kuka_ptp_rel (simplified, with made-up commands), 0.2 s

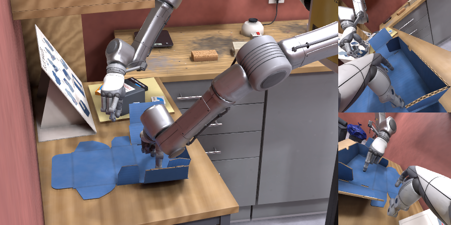R joints 82 45 -127 68 37 31 55, 750 -170 77, 10 24 -97, 41 87 26, 24, tips 15 23 122, 17 79 123, 7 47 80, -11 43 72. L joints 84 27 -130 62 7 34 70, 666 25 17, 1 -1 -100, 5 100 -1, 63, tips 10 3 134, 16 -104 135, 7 -48 70, -11 -45 62. Torso joints 864. Base. Camera 985 1333 911, -23 -85 -47, -96 27 -1

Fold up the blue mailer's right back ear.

R: PTP_REL {A1 -3.96, A2 -2.16, A3 1.63, A4 -4.04, A5 0.71, A6 0.73, A7 -1.79}
R: GRIP(23.5)
L: PTP_REL {A1 0.00, A2 0.04, A3 0.02, A4 0.06, A5 -0.01, A6 -0.03, A7 -0.02}
L: GRIP(48.0)
L: SET_thumb({thumb_x 0.0, thumb_y 3.2, thumb_z -0.1})
L: SET_index({index_x -0.1, index_y -3.0, index_z -0.1})
L: SET_middle({middle_x 0.0, middle_y -0.1, middle_z 2.8})
L: SET_ring({ring_x 0.0, ring_y 0.3, ring_z 1.4})
